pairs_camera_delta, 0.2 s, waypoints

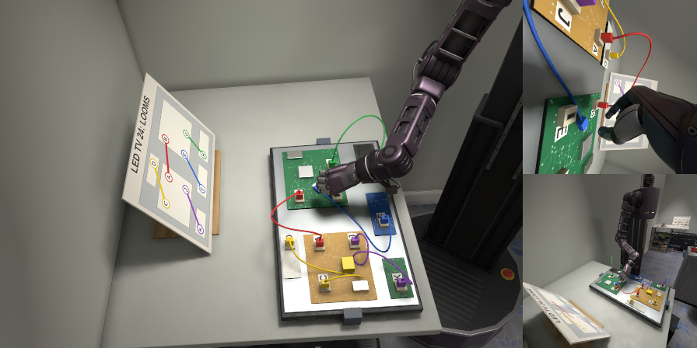R 160 24 1171, -42 -2 91, -80 49 -35, 8, tips 12 25 104, 13 54 105, 6 37 62, -8 34 56, -18 33 50. Base. Camera 1040, -6 -62 -78

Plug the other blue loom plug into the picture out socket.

position x=+1 y=+3 z=+4 grip=+1 thumb thumb_x=+0 thumb_y=+0 thumb_z=+0 index index_x=+0 index_y=+0 index_z=+0 middle middle_x=+0 middle_y=+0 middle_z=+0 little little_x=+0 little_y=+0 little_z=+0 | base forward=+0 left=+0 turn_left=+0.0
